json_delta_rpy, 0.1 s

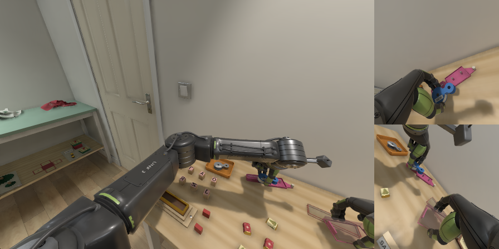R 505 -193 77, 0 0 -100, 93 38 0, 48, tips 15 16 124, 23 80 126, 6 80 125, -10 43 55, -22 42 50. L 581 20 69, -2 -1 -100, -92 -40 2, 35, tips 15 -21 124, 23 -71 125, 6 -71 125, -10 -41 58, -21 -40 52. Base. Camera 98 51 497, 73 52 -46, 58 -82 0

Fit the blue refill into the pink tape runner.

{"right": {"grip": 0.35}, "left": {"position": {"x": 12.3, "y": -6.2, "z": -4.3}, "grip": 0.21}}
